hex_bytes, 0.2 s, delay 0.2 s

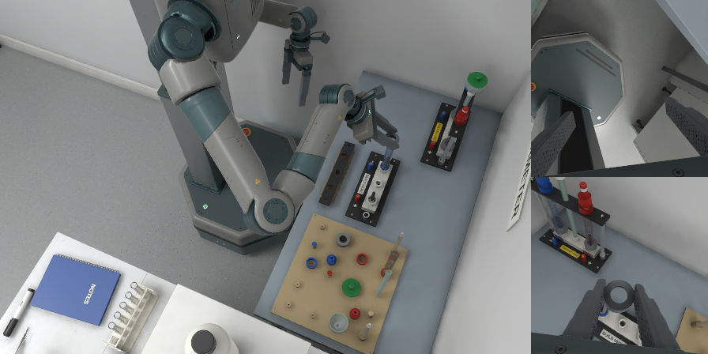R 277 1277 748, 64 77 -1, -1 0 -100, 40. L 6 1472 1060, -13 92 -36, 38 -29 -88, 128. Base. Camera 2309, -5 89 45, 100 6 0

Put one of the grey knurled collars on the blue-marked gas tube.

7B47F2863800800800C3C800800800800800800000800800800
